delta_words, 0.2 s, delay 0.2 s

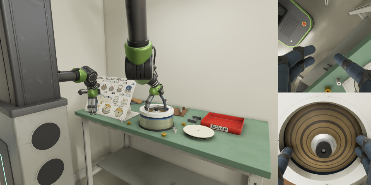R 103 306 985, 0 100 0, -91 0 -41, 115, tips 0 -69 147, 12 64 149, -12 64 149. L -270 306 947, 0 100 0, 0 0 100, 34, tips 0 26 145, 12 -25 147, -12 -25 147. Base. Camera 409, 0 20 98, 100 1 0

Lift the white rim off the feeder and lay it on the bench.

R up 18 open 11t500460474i500533484m500533484 L right 0 open 1t500501500i500500500m500500500 B500500500
